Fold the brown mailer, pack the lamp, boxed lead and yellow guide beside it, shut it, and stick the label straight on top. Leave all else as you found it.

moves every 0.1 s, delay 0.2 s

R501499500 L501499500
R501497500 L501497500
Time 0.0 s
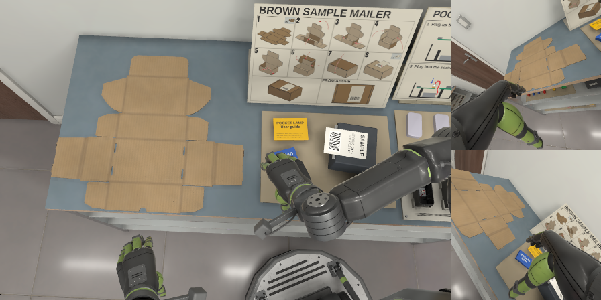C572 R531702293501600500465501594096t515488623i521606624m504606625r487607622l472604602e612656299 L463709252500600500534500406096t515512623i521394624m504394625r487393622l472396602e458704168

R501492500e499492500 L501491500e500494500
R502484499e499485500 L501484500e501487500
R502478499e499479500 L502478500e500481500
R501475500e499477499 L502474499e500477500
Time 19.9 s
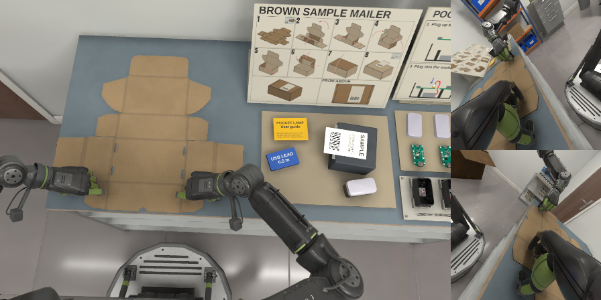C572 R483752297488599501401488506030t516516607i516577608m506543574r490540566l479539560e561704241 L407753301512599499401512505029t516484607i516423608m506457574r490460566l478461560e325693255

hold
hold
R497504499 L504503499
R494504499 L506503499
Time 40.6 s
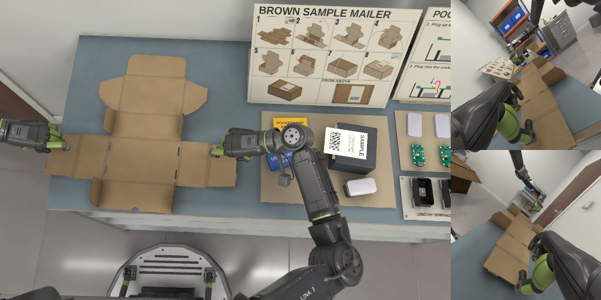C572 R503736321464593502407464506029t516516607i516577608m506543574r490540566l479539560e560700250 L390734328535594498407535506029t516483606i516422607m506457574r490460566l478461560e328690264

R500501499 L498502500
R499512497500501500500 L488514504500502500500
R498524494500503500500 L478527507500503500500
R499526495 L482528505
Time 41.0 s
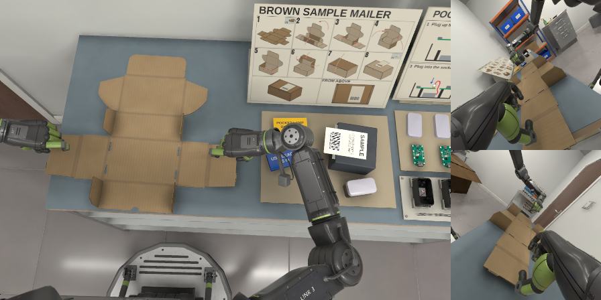C572 R503737321464593502407464506030t516516607i516577608m506543574r490540566l479539560e560700250 L389736328535594498407535506029t516484607i516422607m506457574r490460566l478461560e328690264

R501521498500501499500 L492522501500501501500
R502516499500500493500 L498516499501500507500
R501513499499500487500 L500513499501500513500e499494502
R502509499499500487500 L498508499501500513500e498491503
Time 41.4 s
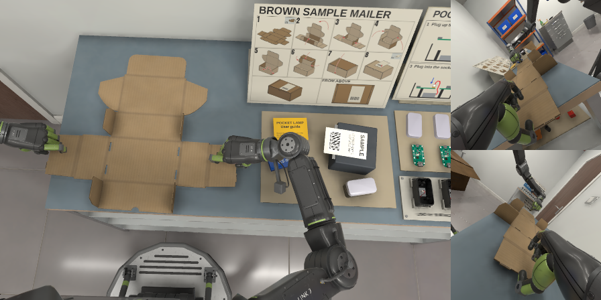C572 R503748320466594503406466509029t516516607i516577608m506543574r490540566l479539560e559703248 L382747330534594496406534508029t516484607i516422607m506457574r490460566l478461560e332694267

R505505499500500490500 L495504500501500510500
R506497499500500492500 L495498500501500508500
R505491499500500493500 L496491499501500507500
R503492499500500496500 L497492499
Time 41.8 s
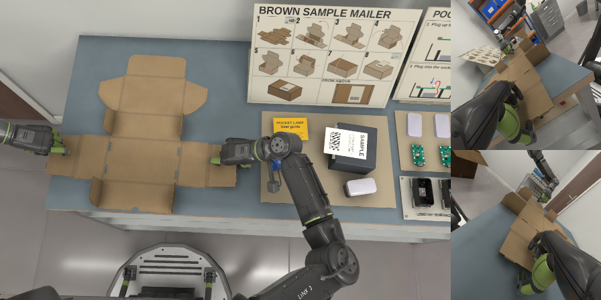C572 R505751320483599501402483509029t516516607i516577608m506543574r490540566l479539560e559701250 L380751331517598498402517509029t516484607i516422607m506457574r490460566l478461560e331691267

hold
hold
hold
R500504499 L501504499500500501500
R499509499 L502509498
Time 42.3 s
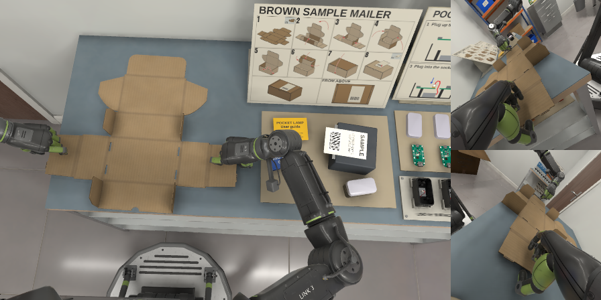C572 R506749320488599501401488509029t516516607i516577608m506543574r490540566l479539560e560699250 L379749331512599499401513509029t516484607i516422607m506457574r490460566l478461560e330689267

R498509499 L503509498
R498506499 L503506499
R499503499 L502503499
hold
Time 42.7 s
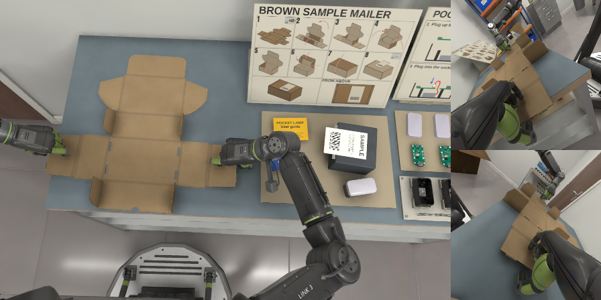C572 R506752320488599501401488509029t516516607i516577607m506543574r490540566l479539560e559701250 L380752331512599499401512509029t516484607i516422607m506457574r490460566l478461560e331691267

hold
L500501499
Ri499501500 L500502499
hold
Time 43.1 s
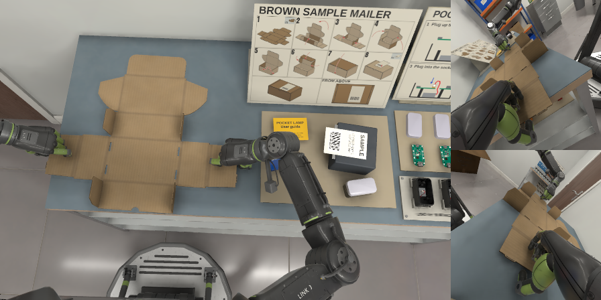C572 R505753320488599501401488509029t516516607i516577607m506543574r490540566l479539560e559701250 L380753330512599499401512509029t516484607i516422607m506457574r490460566l478461560e331691268

Li500500501
Rt501500500
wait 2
L500497499
L500494499
hold
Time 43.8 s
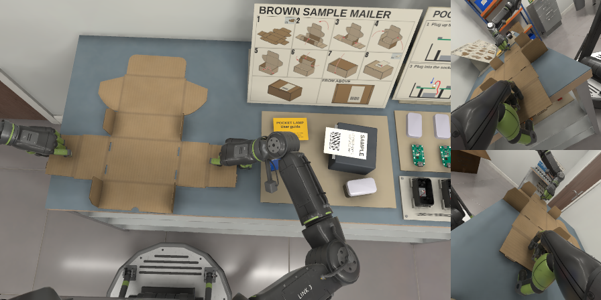C572 R505753320488599501401488509030t516516607i516578607m506543574r490540566l479539560e559701251 L380753330512599498401512509029t516484607i516422607m506457574r490460566l478461560e332692268

R499502498
hold
hold
R497502499 L502499500
R496502499t499500500 L504499499
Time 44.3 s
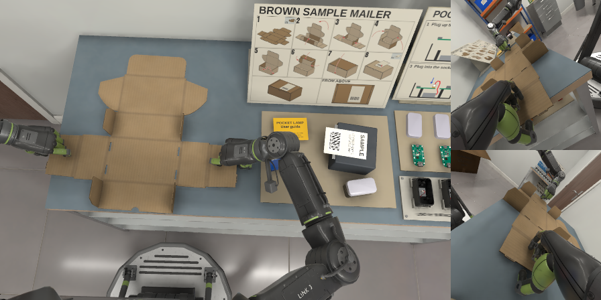C572 R505753320488599502401488509030t516516607i516578607m506543574r490540566l479539560e559701251 L380752330512599499401512509029t516484607i516422608m506457574r490460566l478461560e331691267

R495502499 L504499499
R494502499 L504499499
R494502499 L505499499
R495502499 L505499499
